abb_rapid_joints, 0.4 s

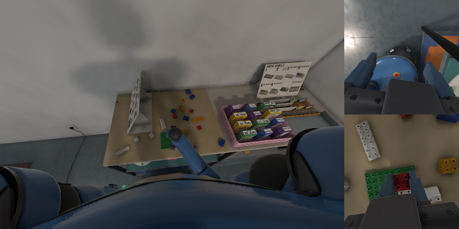R joints -32 -7 110 -15 -80 32, 447 -53 908, 47 -1 -88, -1 -100 0, 30. L joints 80 0 47 0 -47 0, 121 452 601, 0 0 -100, 98 -18 0, 94. Torso joints 768. Base. Camera 100 -8 1681, 54 -6 -84, -11 -99 0
T_ROB_R: MoveAbsJ [-31.9,-7.1,110.4,-14.9,-79.7,31.8], vmax, fine, tool0;
T_ROB_R: g_MoveTo 30.5;
T_ROB_L: MoveAbsJ [80.2,-0.3,46.7,0.0,-46.5,-0.4], vmax, fine, tool0;
T_ROB_L: g_MoveTo 94.0;
Set_torso [768.4];
Set_base [0.0,0.0,0.0];

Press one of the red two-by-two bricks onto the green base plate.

T_ROB_R: MoveAbsJ [-31.9,-7.1,109.4,-15.0,-78.7,32.1], vmax, fine, tool0;
T_ROB_R: g_MoveTo 19.4;
Set_base [0.1,-0.2,0.0];
